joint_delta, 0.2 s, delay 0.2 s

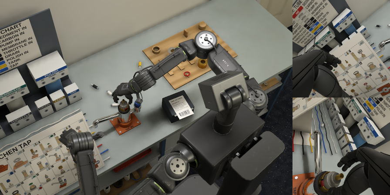R joints 99 12 -99 100 65 -60 62, 492 110 187, 0 0 -100, 81 59 0, 45, tips 13 11 105, 20 68 105, 5 68 106, -9 34 56, -18 33 50. L joints -67 80 94 125 86 -81 25, 394 410 301, 0 0 -100, -100 0 0, 81, tips 13 10 103, 18 -89 104, 3 -90 105, -11 -90 102, -24 -88 86. Torso joints 701. Base. Camera -263 628 1597, 42 -36 -83, -65 -76 1

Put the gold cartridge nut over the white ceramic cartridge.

R540594520561565502429516t500492500i500508500m501508500r500500500l500500500 L501501501500500498502500 B500500500
